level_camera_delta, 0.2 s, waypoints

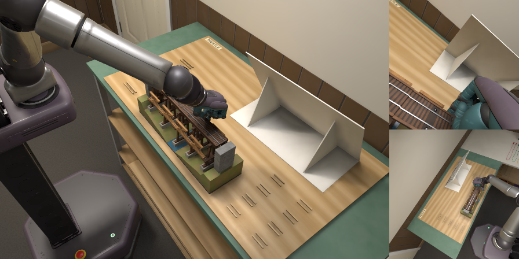R 40 693 667, 0 100 0, 82 0 58, 0, tips 21 44 80, 17 48 124, 6 43 74, -10 40 66, -22 39 59. Base. Camera 861, 0 74 67, 100 0 0

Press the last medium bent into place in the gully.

R504491498500500500500t500500500i499500500m500500500r500500500l500500500 B500500500
